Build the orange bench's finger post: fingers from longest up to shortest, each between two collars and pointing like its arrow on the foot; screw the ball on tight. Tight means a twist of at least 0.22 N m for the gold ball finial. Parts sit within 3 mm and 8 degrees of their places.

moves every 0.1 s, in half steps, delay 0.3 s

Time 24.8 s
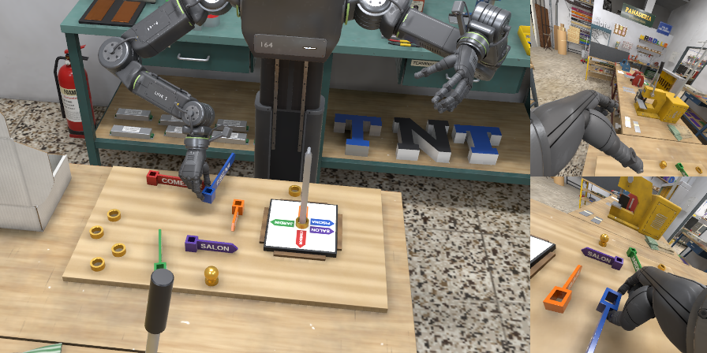C539 R465768560525596490458501409012t511522604i513556605m505537553r491536547l482535543e405711634 L582661521418555486483500598080t513510603i518411604m503411605r489410602l476412586e638688603

R498526504
hold
R498508502
hold
hold
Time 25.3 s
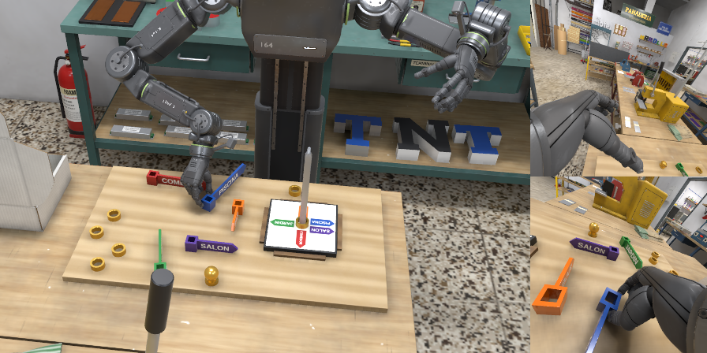C539 R465775560524596486445501416012t512522604i513556605m505537553r491536547l482535543e409718633 L583661521418555486483500598080t513510603i518411604m503411605r489410602l476412586e638688603

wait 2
Rt503514496i502486496
R500500502t499500500i500499500
Rt500499500i500501500
Rt500499500i500502500
Rt500499500i500502500
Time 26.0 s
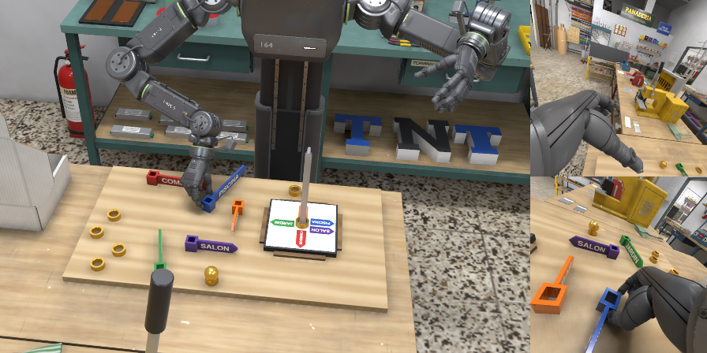C539 R465776560524596486445501416013t512521604i514556605m505537553r491536547l482535543e409718634 L583661521418555486483500598080t513510603i518411604m503411605r489410602l476412586e638688603

Rt500498500i500502500
R498490502t501492500i500508500m500499504r500498502l500500501
R498482502498498500500t501489500i500510500m500499506r500499503l501498503
R498472502498492500500t501492500m500499506r500498506l501498504
R498468502498486498500i499504500m500500505l500499502
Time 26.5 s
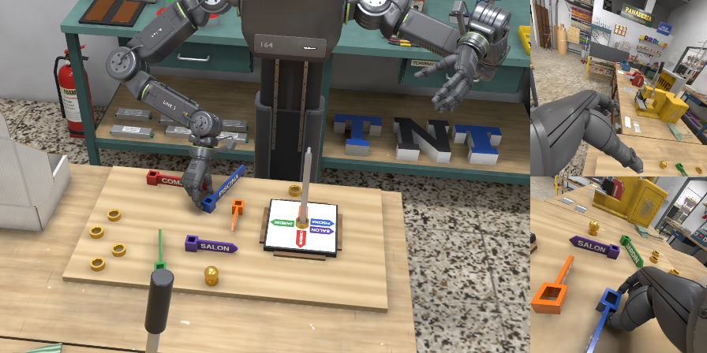C539 R465776560524596486445502416018t512518604i513560605m505537553r491536547l482535543e409718633 L583661521418555486483500598080t513510603i518411604m503411605r489410602l476412586e638688603

R498470500498476496500i499502500m500500504r500500503l500500501
R500474498497466494500r500500502l500500501
R498484498497458492500
R498490498497452490500r500500502l500500501
R498494498497450490500l501500501
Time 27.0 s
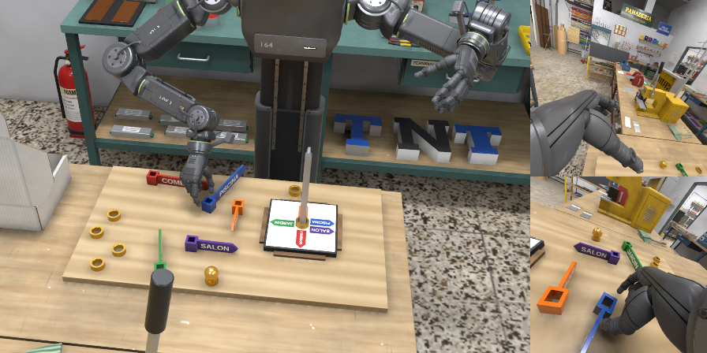C539 R465771560526596487452501412031t513509604i513569606m505536561r491534553l482533547e407715634 L583661521418555486483500598080t513510603i518411604m503411605r489410602l476412586e638688603

R498494498497448490500l501500501
R498496498497448490500l501500501
R500496496497450490500l500500502e485458487
R500496496499450488500
R499496494499450488500l500500501
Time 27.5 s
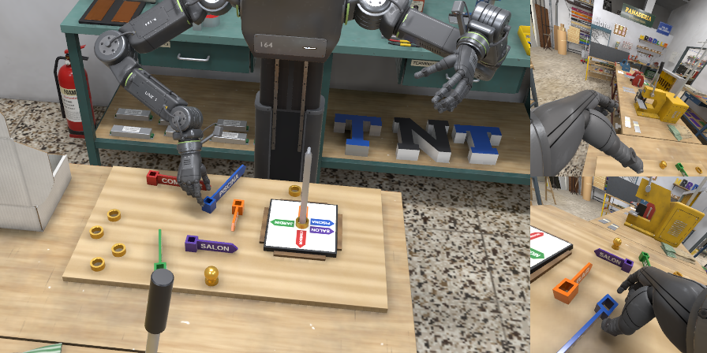C539 R465769560534594496483502401032t513509604i512570605m505536562r491534555l482533549e402708636 L582661521418555486483500598080t513510603i518411604m503411605r489410602l476412586e638688603

R497496494499450490500
R497496494499450490500
R497496492501450490500
R499496492501450490500
R501496492503450492500
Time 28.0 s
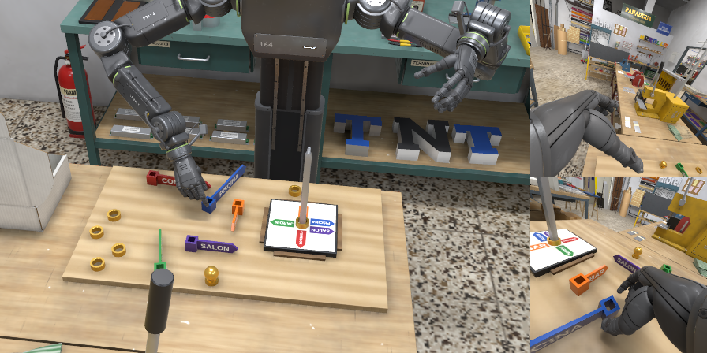C539 R465769559540591508517501402032t513509604i512570605m505536562r491534556l482533550e400700632 L582661521418555486483500598080t513510603i518411604m503411605r489410602l476412586e638688603

R501496492503450490500
R505496493503448490500
R504498496503448490500
R506498495505448489500
R506498495505448491500
